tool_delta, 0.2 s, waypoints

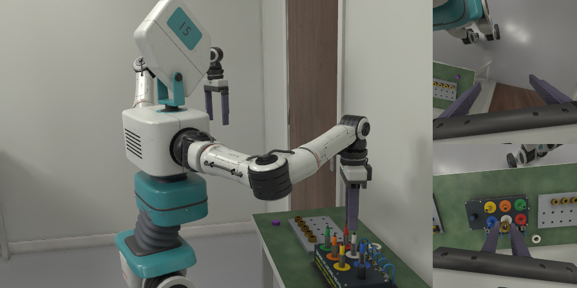R 333 486 1067, 0 100 1, 13 -1 99, 26. L -12 309 1732, 0 100 0, -46 0 89, 128. Base. Camera 652, -1 23 97, 100 5 0

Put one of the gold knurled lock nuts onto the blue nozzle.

R484467501501499483494 L500500500 B500500500
